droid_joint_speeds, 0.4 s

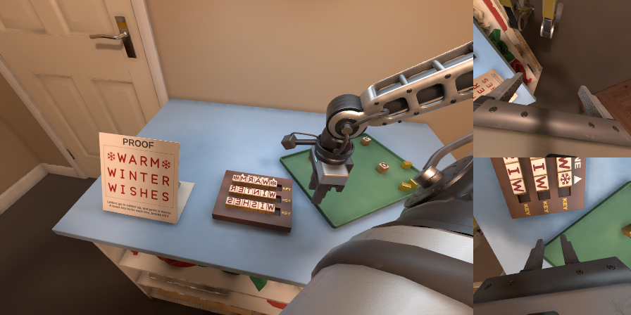R joints 12 114 -44 135 -94 52 -12, 240 -389 69, 0 0 -100, 73 -69 0, 32. L joints -21 132 46 132 -49 76 -118, 283 189 277, 0 0 -100, 0 100 0, 110. Torso joints 355. Base. Head -37 43. Camera 106 -50 473, 58 -44 -68, -61 -79 0

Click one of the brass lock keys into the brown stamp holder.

[0.30, 0.43, -0.86, -0.47, 0.69, -0.47, -1.59, 0.71, 0.00, 0.00, 0.00, 0.00, 0.00, 0.00, 0.00, 0.00, 0.000, 0.000, 0.000, 0.000, 0.00, 0.00]
